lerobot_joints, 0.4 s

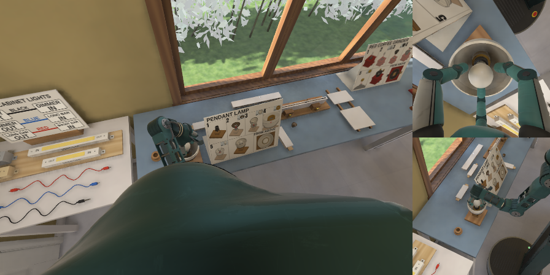R joints -10 10 105 -42 -105 -111, 441 -11 987, 0 0 -100, -27 96 -1, 57, tips 0 -37 152, 32 18 152, -32 19 153. Torso joints 835. Base. Camera 91 -18 1710, 45 -13 -89, -28 -96 0
{"j1.pos": -9.6, "j2.pos": 10.1, "j3.pos": 104.7, "j4.pos": -41.7, "j5.pos": -104.9, "j6.pos": -110.8, "grip.pos": 39, "thumb_x.pos": 0.0, "thumb_y.pos": -36.8, "thumb_z.pos": 152.1, "index_x.pos": 31.7, "index_y.pos": 18.3, "index_z.pos": 152.4, "middle_x.pos": -32.2, "middle_y.pos": 18.6, "middle_z.pos": 152.6, "t1.pos": 834.9, "forward.pos": 0.0, "left.pos": 0.0, "turn_left.pos": 0.0}

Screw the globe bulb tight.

{"j1.pos": -9.6, "j2.pos": 11.0, "j3.pos": 107.2, "j4.pos": -42.4, "j5.pos": -107.4, "j6.pos": -113.3, "grip.pos": 39, "thumb_x.pos": 0.0, "thumb_y.pos": -36.9, "thumb_z.pos": 152.1, "index_x.pos": 31.9, "index_y.pos": 18.2, "index_z.pos": 152.3, "middle_x.pos": -32.4, "middle_y.pos": 18.6, "middle_z.pos": 152.6, "t1.pos": 834.9, "forward.pos": 0.0, "left.pos": 0.0, "turn_left.pos": 0.0}
